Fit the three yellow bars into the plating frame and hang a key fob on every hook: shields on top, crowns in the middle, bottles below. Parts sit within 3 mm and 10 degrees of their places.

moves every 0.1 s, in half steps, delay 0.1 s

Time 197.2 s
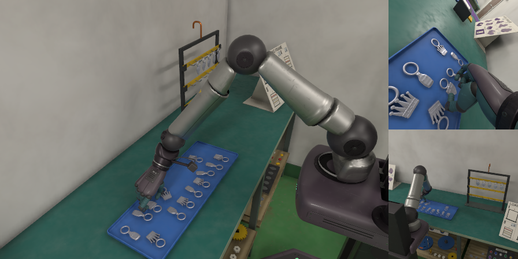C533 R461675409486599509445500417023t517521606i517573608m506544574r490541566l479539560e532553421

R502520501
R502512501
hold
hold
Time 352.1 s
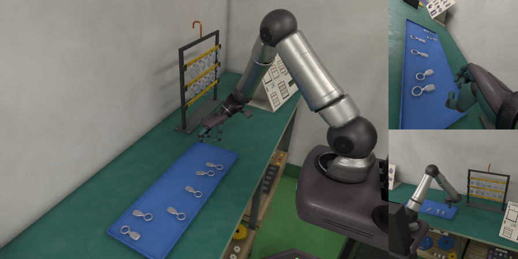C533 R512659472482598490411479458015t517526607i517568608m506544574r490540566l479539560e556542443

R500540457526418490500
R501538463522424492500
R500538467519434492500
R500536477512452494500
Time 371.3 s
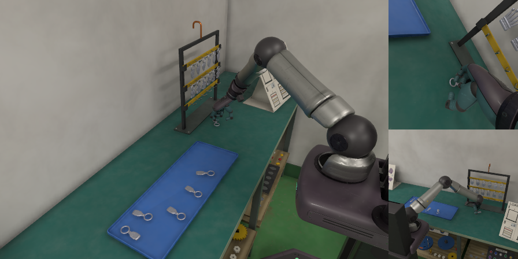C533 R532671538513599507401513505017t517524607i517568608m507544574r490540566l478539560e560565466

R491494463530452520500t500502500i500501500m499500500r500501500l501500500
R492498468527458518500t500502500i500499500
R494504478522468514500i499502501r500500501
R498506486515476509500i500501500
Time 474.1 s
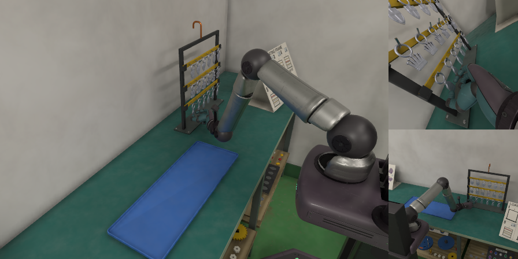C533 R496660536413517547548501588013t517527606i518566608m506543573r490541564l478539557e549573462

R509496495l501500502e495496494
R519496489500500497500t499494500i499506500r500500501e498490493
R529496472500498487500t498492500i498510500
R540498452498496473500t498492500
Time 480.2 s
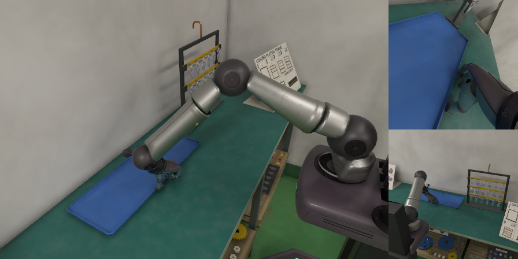C533 R470679439500600500550500587028t516517606i516577608m506543574r490541566l479539559e524567420

Rt501500500
hold
hold
R507494498
R511490496
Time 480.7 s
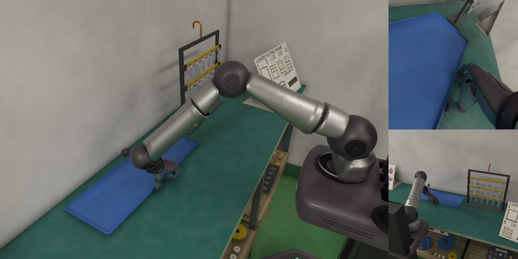C533 R469679440500600500549500587027t516517606i516576607m506543574r490541566l479539559e524569420

R516478492
R521468493t500505500i500496501
R526460502499492494500t499503499i500498500
R531456519500484487500t500503500i501497501
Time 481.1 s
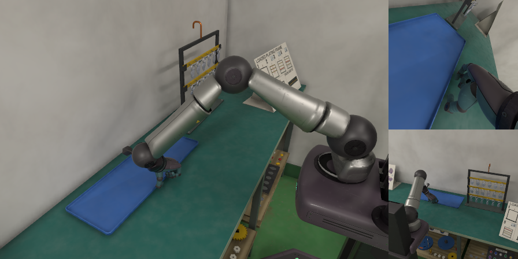C533 R471676439500600500549500587024t517520606i516574607m506543574r490541566l479539559e525565420

R543456549500476477500t500501500i500498500r500500499
R556454578499470472500t500504499i501494498m500500497r500500497l500500498
R568454605499466466500t500499500i500499500m500501500r500499500l500500501e537462537
R576456620499464466500t500500501m500500501r500500501
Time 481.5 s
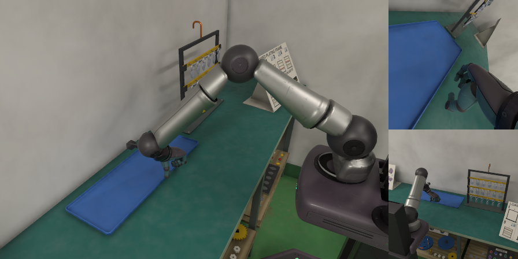C533 R479668447512599501536495593019t516523606i517569606m506543573r490540565l479539558e529559423

R582458627500464464500
R583460628499464466500t500501500
R585462629499466466500
R586464630499468466500
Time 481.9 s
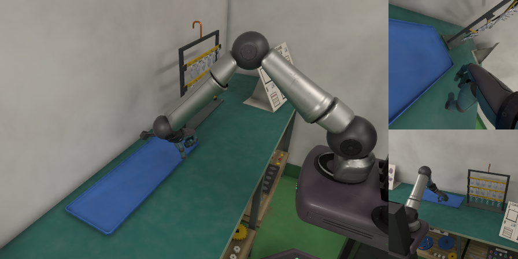C533 R490662465529596504518491598020t517522607i517571608m506543574r490540566l479539560e536553430

R586466630499468466500
R588468629500468464500
R589468627500468464500e537482531
R590468625500468464500
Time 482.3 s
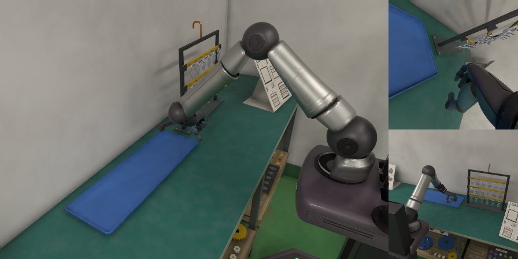C533 R506656489548587511495491599020t517523606i517571608m506543574r490540566l479539560e544549437

R590468625500468464500
R591468624500468464500
R592470622501468463500
R594470621501468460500
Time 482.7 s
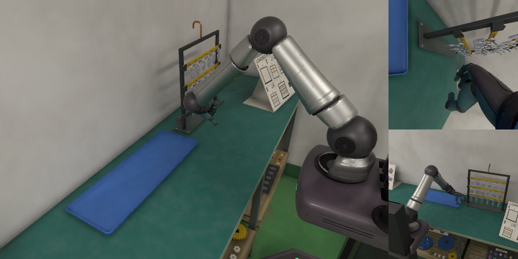C533 R521651510562576520475494597020t517523606i517571608m506543574r490540566l479539560e550546443

R594470621501468460500
R595470622501466460500
R596470620500466457500
R598470619502464456500
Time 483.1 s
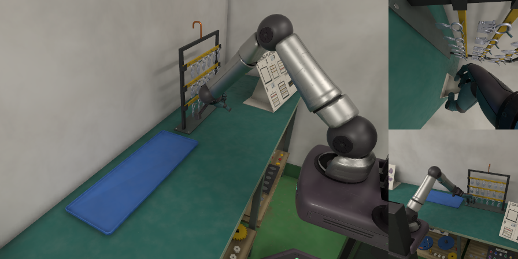C533 R537645531573560533457502590020t517523606i517571608m506543574r490540566l479539560e556546448

R599470617501464453500
R599472617501462453500
R602472617501460450500
R602474617499460449500
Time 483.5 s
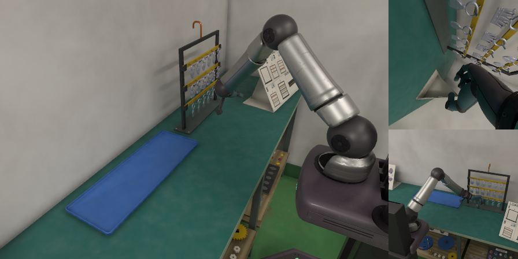C533 R553640551578540549442516580020t517523606i517571608m506543574r490540566l479539560e561547453

R601474614500458447500
R599474610502458446500
R592478597502460448500
R580482582501464453500
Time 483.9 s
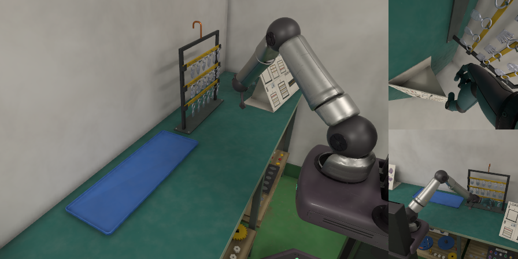C533 R569635571573517566433535565020t517523606i517571608m506543574r490540566l479539560e566550459

R559488561501472463500
R541492542501478473500
hold
R511498509501494493500
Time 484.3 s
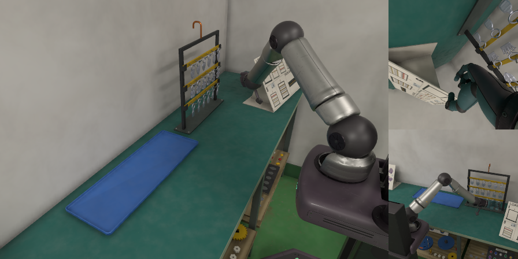C533 R578633582564502577432549555020t517523606i517571608m506543574r490540566l479539560e570553464

hold
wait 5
R500496497
R499496494
hold
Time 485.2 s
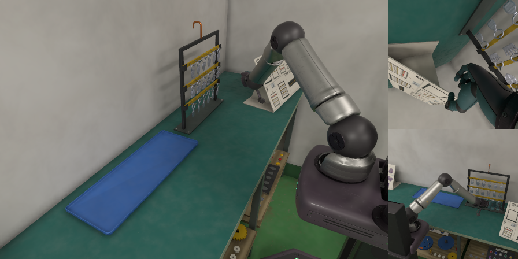C533 R579633582563501578432550554020t517523606i517571608m506543574r490540566l479539560e571554465

R499496494
hold
hold
hold
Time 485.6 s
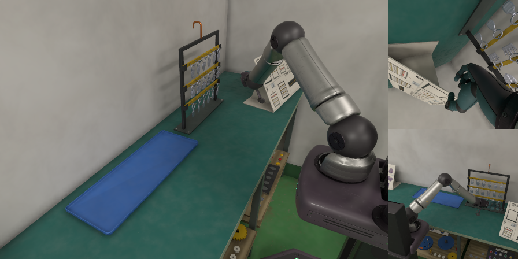C533 R579632582563501578432550554020t517523606i517571608m506543574r490540566l479539560e571553465

R508498499501498498500
R518498503
R531498519
R537498534t500504500i500496500e530516523
R541500545t500504499i500496499m500500499r500500499l500500499
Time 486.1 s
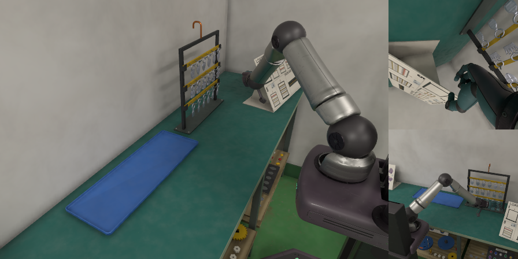C533 R581632583562500578432550554020t517523606i517571608m506543574r490540566l479539560e573554465

R538498545t501504500i501496500m500501500r500499500
R530498536t501503500i501495500m500501500r500499500
R520498523m500500501r500500501
R513498513t500502500i500497500r500501500l500500501
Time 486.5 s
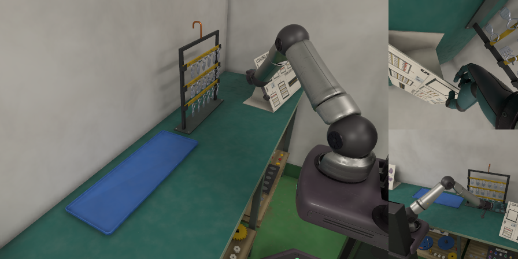C533 R587632590562500578432550554013t517527606i518566608m506544574r490540566l478539559e577557469

Rt500502500
Rt500499500
Rt501503498i501495498m500500498r500500498l501500498
Rt501509496i502489495m500500497r500500497
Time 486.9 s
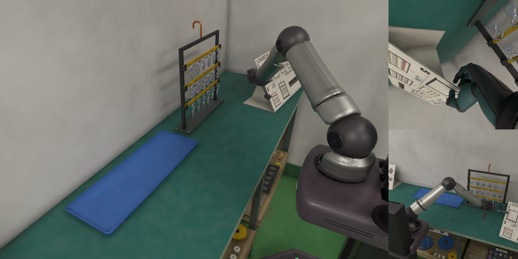C533 R588632592562500578432550554009t517529606i518563608m506544575r490541566l478539560e578558470

Rt502515493i503485492m500500497r500500497l501500497
Rt501515494i502487494m500500497r500500497l501500497
Rt501515494i501491497m500500497r500500497
Rt501515493i500493498m500500497r500500497l500500498
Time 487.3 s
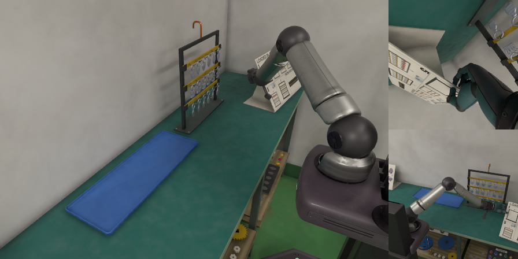C533 R589632592562500578432550554000t518535604i521551602m506545572r490540563l479539557e578558470

Rt501516492i500490496m500500497r500500497l500500498
Rt502516490i501489494m500500497l500500498
Rt502517489i502487493m500500497r500501497l500501498
Rm500500497l500501498
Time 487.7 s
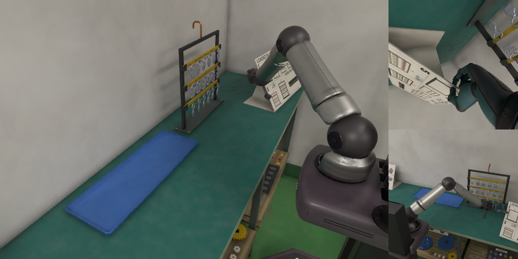C533 R588632592562500579432550554000t518537606i520551605m506545568r490540559l479540554e578558470

hold
Rm500500497r500501499l500501499
hold
R497498490
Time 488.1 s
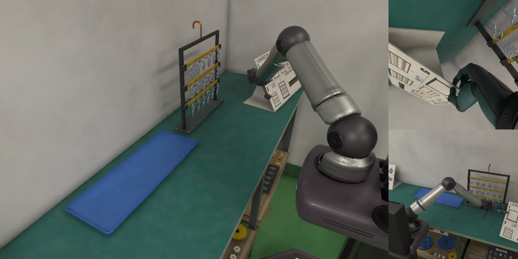C533 R588632592562500579432550554000t517537607i520551605m506545564r490541557l478541552e578558470

R488498476r499501499l500501499
R476498459
R464498445500498500500
R459496435e484466472
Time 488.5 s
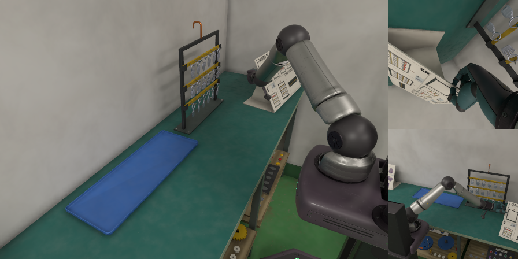C533 R587632590562500579432550554000t517537607i520551605m506545563r490542556l478542551e577557469

R457496429i503487491r500501500
R453498423
R451498419502498501500
R446498413
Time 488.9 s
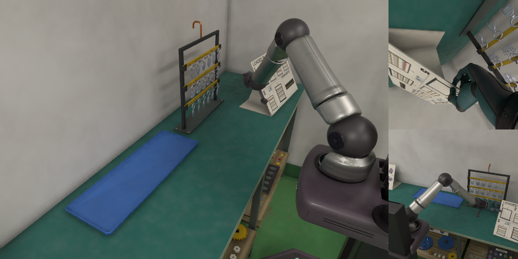C533 R580632579561500579432550553000t517537607i520551605m506545563r490543556l478542551e574551464

R444498409
R444498406500500500500e472468455
R442498405
R441498403500498500500
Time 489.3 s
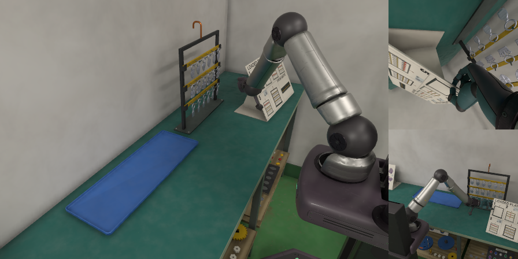C533 R571632565560500580430550552000t517537607i520551605m506545563r490543556l478542551e569545457

R438498401
R438498401
R440498401500498500500t502517489i503486490e474478455
R442498402e479480456
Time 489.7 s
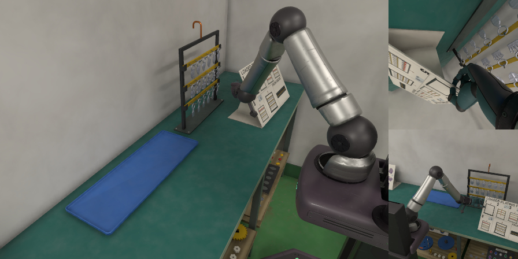C533 R561632549559500581430550551000t517537607i520551605m506545563r490543556l478542551e564541449

R442498405e477482457
R443498407e476486456
R444498409501500498500e476488459
R446498413501498498500
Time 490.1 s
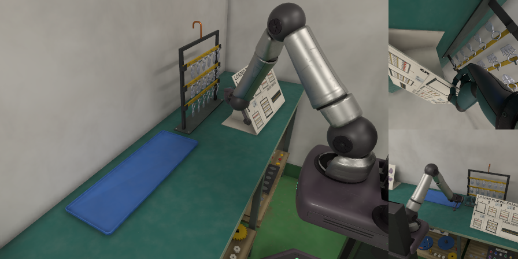C533 R551632534558501581429550550000t517537607i520551605m506545563r490543556l478542551e561538442

R450498418
R453498423
R457498428500500500500
R462498435
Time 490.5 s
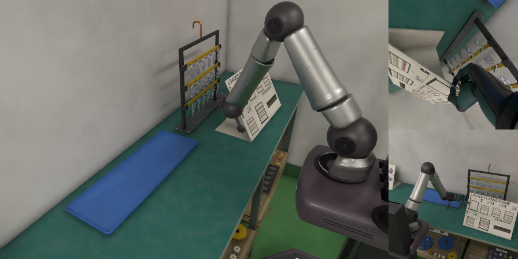C533 R542632520557500582429550549000t517537607i520551605m506545563r490543556l478542551e557536436

R466498443
R475498458500500500500
R485498473
hold
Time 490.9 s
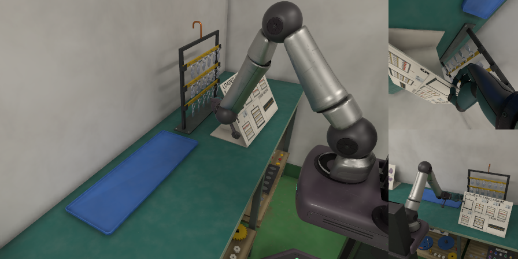C533 R536632510557500582429550549000t517537607i520551605m506545563r490543556l478542551e555535431

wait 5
R503500502
Rt502516490i503486489
hold
hold
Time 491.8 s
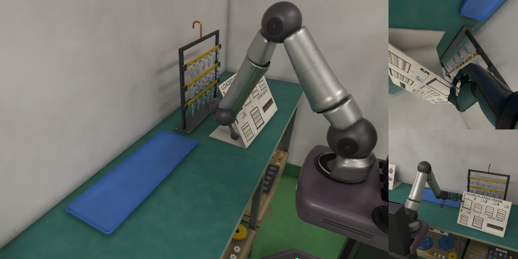C533 R535632509557500582429550549000t517537607i520551605m506545563r490543556l478542551e554535431

hold
Rt501509496i501492495
Rt500500501i500499500
Rt500498500i500502500
Rt500496500i499504500
Rt500490499i498513501m500499503r500499502l500499501
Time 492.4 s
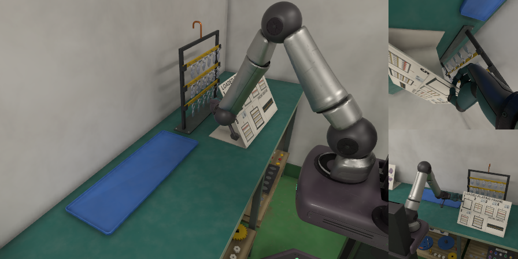C533 R535632509557500582429550549000t517536608i520551606m506545563r490543556l478542551e554535431

Rt500490499i498514502m500500506r500500504l501498505
Rt500494499m500500506r500499504l500499503
Ri499505501m500500506r500497504l501498505
Rm500499505r500497504l500500503
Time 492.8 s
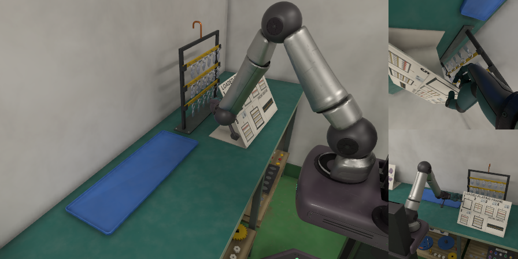C533 R535632509557500582429550549014t517526606i518566607m506544568r490543560l478541554e554535431

Rm500499504r500499505
R498498493l500500502
R491498485r500500502
R482500471r500500501
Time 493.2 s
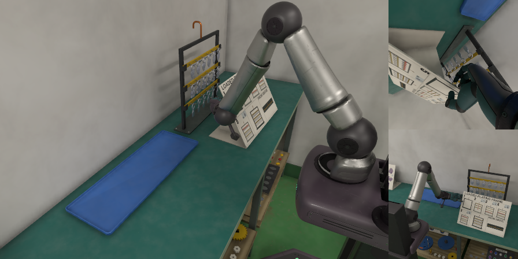C533 R535632509557500582429550549014t518526606i517567608m506543573r490540565l478540558e554536431

R472500455l501500501
R459498438t499493501i499507500
R450492424l501499501
R443480413t499495500e489494469
